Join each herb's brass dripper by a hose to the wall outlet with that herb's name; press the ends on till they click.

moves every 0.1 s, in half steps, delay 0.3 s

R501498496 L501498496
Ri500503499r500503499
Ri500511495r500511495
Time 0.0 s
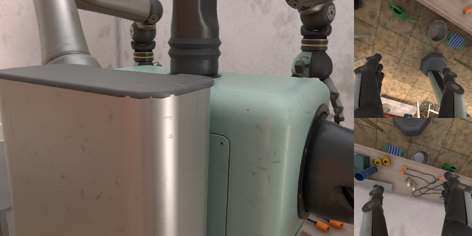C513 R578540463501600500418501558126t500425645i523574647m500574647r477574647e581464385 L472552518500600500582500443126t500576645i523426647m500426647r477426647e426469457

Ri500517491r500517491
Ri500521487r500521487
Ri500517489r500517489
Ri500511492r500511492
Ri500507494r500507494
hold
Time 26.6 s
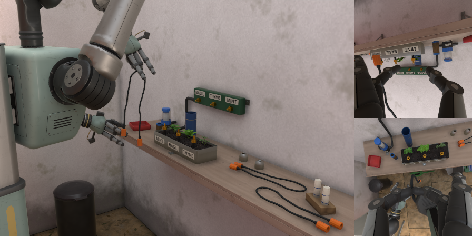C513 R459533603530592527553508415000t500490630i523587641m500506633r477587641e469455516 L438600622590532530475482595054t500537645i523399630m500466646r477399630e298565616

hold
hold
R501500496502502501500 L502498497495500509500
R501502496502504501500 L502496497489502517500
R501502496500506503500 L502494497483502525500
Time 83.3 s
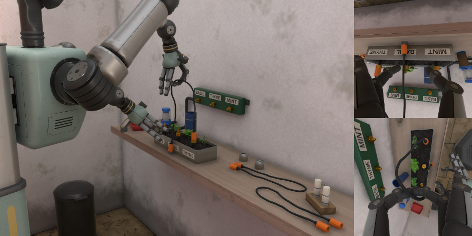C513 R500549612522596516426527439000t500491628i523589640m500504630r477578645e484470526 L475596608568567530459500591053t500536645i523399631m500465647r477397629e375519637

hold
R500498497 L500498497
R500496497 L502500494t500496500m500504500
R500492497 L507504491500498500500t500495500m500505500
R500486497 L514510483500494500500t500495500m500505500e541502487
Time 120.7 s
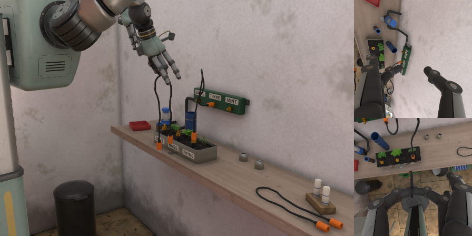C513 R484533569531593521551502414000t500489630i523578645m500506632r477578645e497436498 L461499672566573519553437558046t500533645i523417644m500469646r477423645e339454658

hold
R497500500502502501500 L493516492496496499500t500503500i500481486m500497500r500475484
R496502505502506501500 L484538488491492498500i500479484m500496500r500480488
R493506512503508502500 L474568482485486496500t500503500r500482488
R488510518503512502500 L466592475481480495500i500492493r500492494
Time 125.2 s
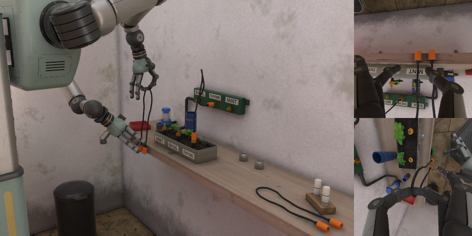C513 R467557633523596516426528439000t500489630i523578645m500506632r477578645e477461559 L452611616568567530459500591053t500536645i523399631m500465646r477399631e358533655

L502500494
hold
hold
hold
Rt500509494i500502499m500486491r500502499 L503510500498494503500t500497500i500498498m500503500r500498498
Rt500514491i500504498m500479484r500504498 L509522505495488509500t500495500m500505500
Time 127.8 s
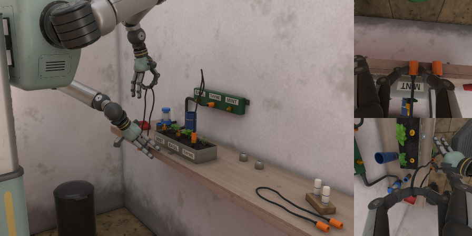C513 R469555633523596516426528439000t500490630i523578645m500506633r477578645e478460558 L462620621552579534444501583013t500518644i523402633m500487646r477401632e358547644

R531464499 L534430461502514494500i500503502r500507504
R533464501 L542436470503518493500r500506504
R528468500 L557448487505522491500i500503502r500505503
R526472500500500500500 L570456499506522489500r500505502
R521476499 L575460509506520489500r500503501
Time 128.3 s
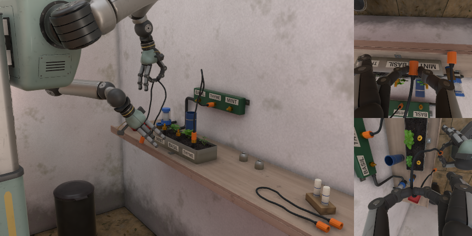C513 R477547634523596516426528439000t500490630i523578645m500506633r477578645e479456555 L470602610556577531450502586012t500517644i523410639m500487646r477411640e362554637

R516480500 L577462510506520489500r500503501
R510488498 L568466508505518491500r500504502
L553472507503516493500
L532482502502510494500
L514492501e512486507
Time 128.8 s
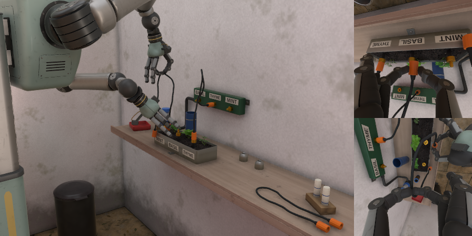C513 R484540635523596516426527439000t500490630i523578645m500506633r477578645e480453553 L489590610568570523468501595012t500517644i523412641m500487646r477418643e373549640

L504496498e506492505
hold
R500498497
hold
hold
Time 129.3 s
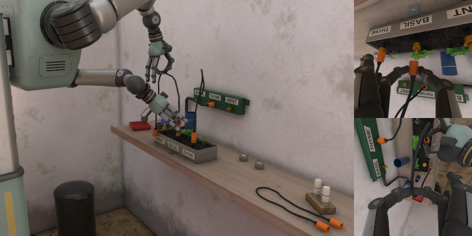C513 R484539635523596516426527439000t500490630i523578645m500506632r477578645e480453553 L498586611572567519475500597012t500517644i523413641m500487646r477421645e377545641

L499502502
L499506504498502499500
L501512506
L501516506
L500516503
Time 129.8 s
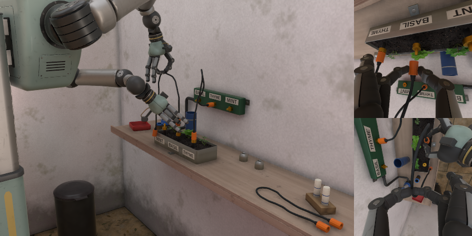C513 R484539635523596516426527439000t500490630i523578645m500506632r477578645e480453553 L498586611572567518475500597012t500517644i523413641m500487646r477421645e377545641

L498516499498500499500
L497514498
L497512498
L497506498
L497504498
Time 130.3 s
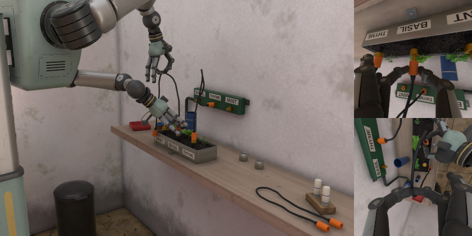C513 R484539635523596516426527439000t500490630i523578645m500506632r477578645e480453553 L498591613573567517476501597012t500517644i523413641m500487646r477421645e376544642

hold
hold
hold
hold
L497504498
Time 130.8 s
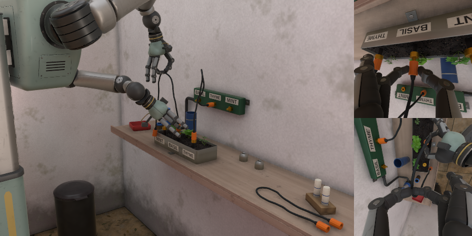C513 R484539635523596516426527439000t500490630i523578645m500506632r477578645e480453553 L498592613573566517476502597012t500517644i523413641m500487646r477421645e375545642

L497508498
L495514496
L495516496
L495518496
L495520496500500503500
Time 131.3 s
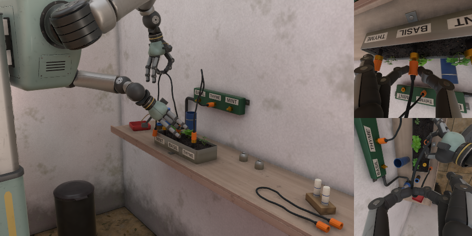C513 R484539635523596516426527439000t500490630i523578645m500506632r477578645e480453553 L498593613573566517476502597012t500517644i523413641m500487646r477421645e375545642

L497518498
L497514498
hold
hold
Lt500475488m500537477r500501500
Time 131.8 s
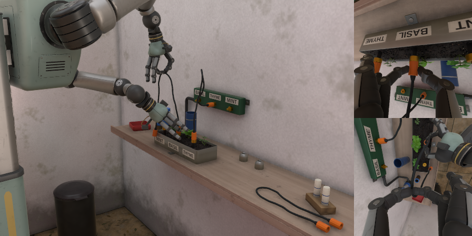C513 R484539635523596516426527439000t500490630i523578645m500506632r477578645e480453553 L498595613573566517475502597012t500517644i523413641m500487646r477421645e375545642

L495510496t500488495m500520491
L495508496t500501500m500501500r500499500
L497506498m500499500r500499500
L497502498
Lt500500499
L500494497t500501500m500500499
L495490496t500505500i500498499m500495500r500497499
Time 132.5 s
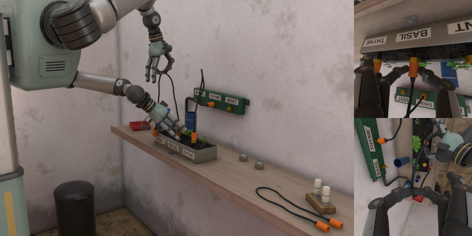C513 R484539635523596515426527439000t500490630i523578645m500506632r477578645e480453553 L497596613572567517476501597016t500519644i523413641m500484646r477421645e375545642

L484484495t500511501i500492494m500489500r500487493
L463476491500498500500t500515501m500486501r500486492
L445472489500494500500t500514501i500493495m500487501r500489493
L424478486502490501500t500511500i500491493m500490500r500491494
L415488488502486501500t500505500i500493494r500492494
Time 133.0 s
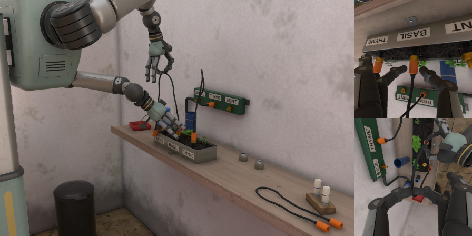C513 R484539635523596516426527439000t500490630i523578645m500506632r477578645e480453553 L495593612572567517475501597030t500525644i523409638m500477646r477414642e374545642

L417500505502484501500r500494495
L424512524503484500500i500497497
L440520547503488500500i500496496r500496496
L452526564500492500500i500496496
L465522557500494500500e458474520
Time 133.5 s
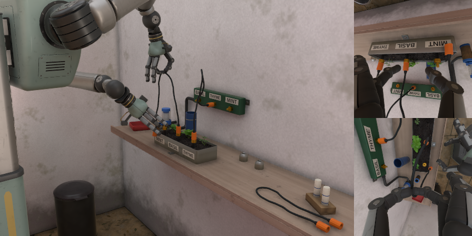C513 R484539635523596516426527439000t500490630i523578645m500506632r477578645e480453553 L474590612569567526465501593053t500536645i523401632m500466646r477402633e361545646

L474516538
L488508518
L496502505
Lr500494494
L500500497
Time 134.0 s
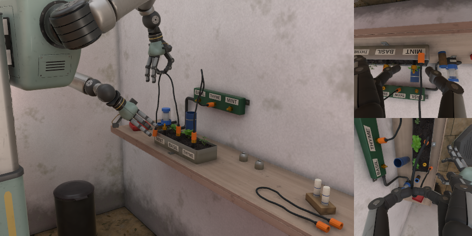C513 R484539635523596515426527439000t500490630i523578645m500506632r477578645e480453553 L463596626568567531459500591053t500536645i523401632m500465646r477402633e348537653

Lr500496496
Lr500496496
L500500497t500498500i500497497m500502500
L504506501498496506500t500495500m500505500r500496496
L509516507496490512500
L517528517492482517500t500495500m500505500
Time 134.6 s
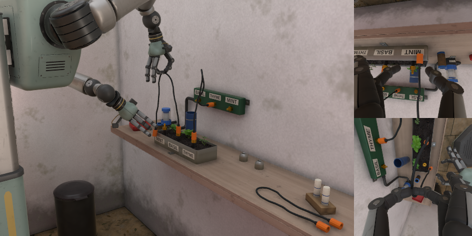C513 R484539635523596515426527439000t500490630i523578645m500506632r477578645e480453553 L463596626568567531459500591053t500536645i523401632m500465646r477402633e348537653

L522536523491478521500t500495500i500496496m500505500
L526530526493482518500t500495500m500505500
L528520522496488512500t500495500m500505500
L523510516498494506500t500495500m500505500
L515502510t500495500m500505500
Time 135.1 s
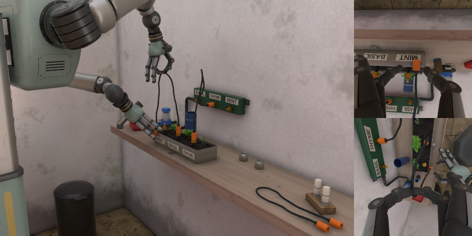C513 R484539635523596515426527439000t500490630i523578645m500506632r477578645e480453553 L466602630555576534448499586042t500531645i523402633m500471647r477402633e355546646

L509498505t500495500m500505500
Lt500495500m500505500
Lt500495500m500505500
Lt500495500m500505500
Lt500495500m500505500
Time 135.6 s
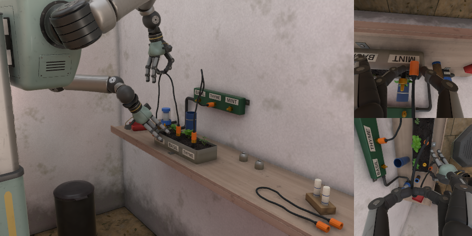C513 R484539635523596516426527439000t500490630i523578645m500506632r477578645e480453553 L472605635549580535444499583028t500524645i523402633m500478647r477402633e361550642

L498498499t500495500m500505500
Lt500499500m500502500
Lt500490496i500497498m500517493r500497498
Lt500480490i500501500m500532482r500501500
Lt500473485i500504503m500540473r500504503
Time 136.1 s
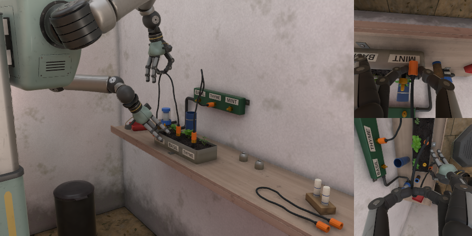C513 R484539635523596516426527439000t500490630i523578645m500506632r477578645e480453553 L472605635549580535444498583016t500518645i523402633m500484647r477402633e361549642

Li500506505m500538475r500506505
Lt500473486i500507505m500539475r500507505
Rt500516488m500475479 Li500507505r500507505
Rt500505503i500507497m500485496r500507497 Li500506504r500506504
Rt500473518i500514492m500528518r500517491 Li500506504r500506504
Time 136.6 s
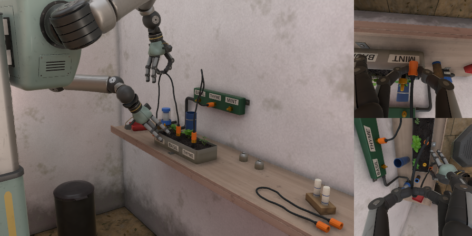C513 R484539635523596516426527439000t500490630i523578645m500506632r477578645e480453553 L472606635549580535444498583012t500516644i523404635m500486646r477404635e361549642

Rt500438515i500518489m500558516r500519489
Rt500434507i500514491m500566509r500515490
Rt500446494i500511492m500542499r500509493
Rt500477494i500508494m500522495r500506495
Rt500494497r500504496
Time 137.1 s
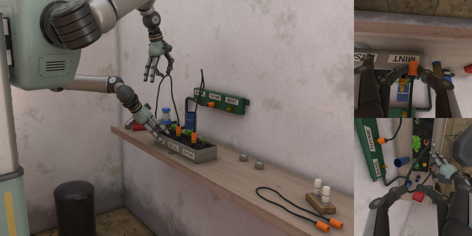C513 R484539635523596516426527439041t500469647i523589639m500527649r477592638e480453553 L472606635549580535444498583012t500516644i523414642m500486646r477414642e361549642

Rt500502500
Rt500503501r500502498
hold
Rt500502500m500499500r500503497
R497488495t500506500m500495500 L497494495
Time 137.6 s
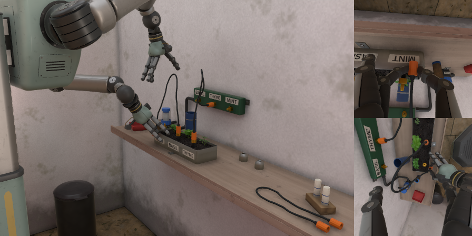C513 R484539635523596516426527439126t500423644i523603629m500573647r477600631e480453553 L472605635549580535444498583012t500516644i523415642m500486646r477415642e361549642

R495474493t500509500m500492500 L493490492
R492452491t500510500m500490500e484470495 L486486489
R488434490t500511500m500490500e470452489 L480480487
R486424489t500509500m500490500e470450486 L476470488502504501500e491508495
R490424484498498499500t500507500m500489500e471452485 L477462494503510502500
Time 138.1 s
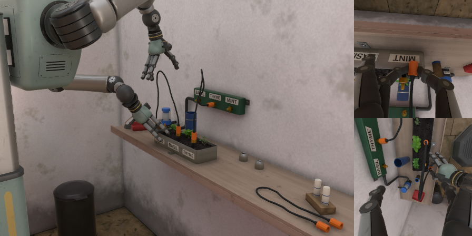C513 R484537635523596516426527439121t500430645i523603629m500569647r477599632e480451552 L471605635549580535444499583012t500516644i523415642m500486646r477415642e361550642

R507432475497492498500t500506500m500489500e479452475 L481454505509520505500
R528446461494484498500t500506500m500489500e496460463 L483452515516532505500
R557466438493474497500t500507499m500489496e521470448 L487450520521540506500
R578486419489464494500t500507499m500489491e539478432 L492454517522546508500
R586494402487458494500t500508500m500489488e548484423 L500456513525548507500
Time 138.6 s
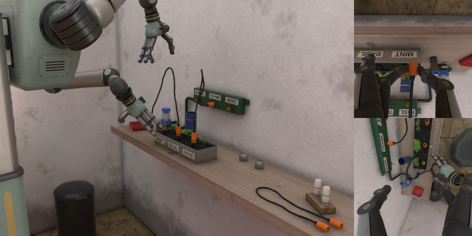C513 R482518631523596515427528437093t500442645i523602629m500552647r477599632e473437546 L465596633551579533451495587012t500516644i523415642m500486646r477415642e357551641

R585496391485456493500t500508498m500490488e552490416 L510456510526548506500
R578498386485456493500t500509495m500490492e544492413 L519458508526548506500
R574500388485456493500t500509491m500490495e532492413 L525460507526546506500
R574502388485454493500t500509488m500490498e525494415 L527458508529546503500
R576506392484456495500t500510488m500494500e525500420 L528458507529546503500
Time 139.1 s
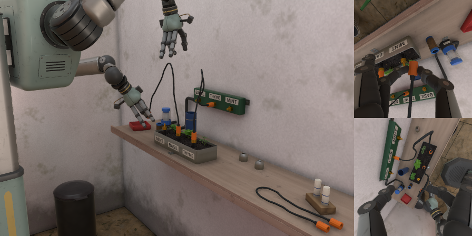C513 R502514609523597512455522414065t500452645i523602629m500534635r477599632e484430525 L464584638559576527492472596012t500516644i523415642m500486646r477415642e352540651

R577524408485460496500t500510492m500495500e537526440 L528460507528544500500
R581548421485462496500t500508496m500495500e543542455 L529462508530546501500
R580574438486466499500t500507499e548556475 L532474508530544501500
R580588451487468500500t500506500e554570487 L539478508532544498500
R576596456488470498500t500507500e553580491 L542484508534544496500
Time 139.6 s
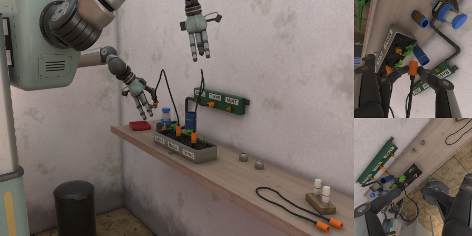C513 R523516580523597509495510401037t500468630i523602629m500522631r477599632e493431501 L472572640567571519533448579012t500516644i523415642m500486646r477415642e354531656

R572600458488470498500t500505500e547580496 L544488509534542496500
R556606463488470498500t500504500e541582500 L544488509534542496500
R539614467490470500500t500499500e536584503 L543490507535542495500
R526618474490470500500t500501499i500499501m500496498r500503498e531586507 L544492509536540493500
R516614480492472501500t500501500i500500499m500500501r500504497e524578512 L542496511536540493500t500474487m500540474
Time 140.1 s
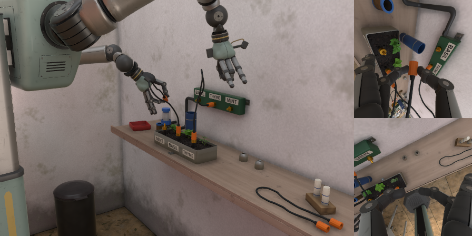C513 R545541566521598503526498403024t500477629i523602629m500518630r477599632e506450496 L484567643574566511558429540012t500516644i523415642m500486646r477415642e358527658

R508594483492478501500t500501500m500499500e517566511 L542500515536540493500
R503562490496484499500t500503500m500502501e511550509 L537508517537540492500
R499530494498492499500t500502500m500501500 L532516521539538490500
Ri500502498r500502498 L532518523539536490500
R496496499500500500500 L534520522533532491500
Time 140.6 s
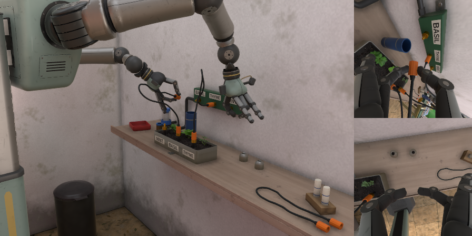C513 R553572559519598499550490414021t500478629i523600631m500517630r477602630e514471496 L497566646580560503560421490012t500516644i523415642m500486646r477415642e364523659

Ri500502498 L532522523530528491500
R498498499 L526516518521518493500
Ri500502498 L517510511510508498500
L506506502504504498500
hold
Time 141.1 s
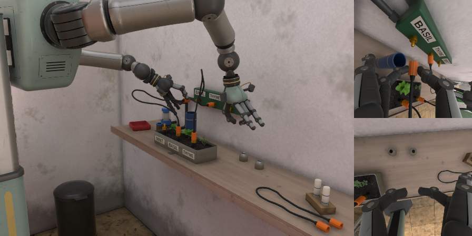C513 R553576558519598499554489416020t500480629i523598634m500518631r477601631e514474496 L507572652584553495543427447012t500516644i523415642m500486646r477415642e371522658

L494498501
hold
hold
hold
R497498500
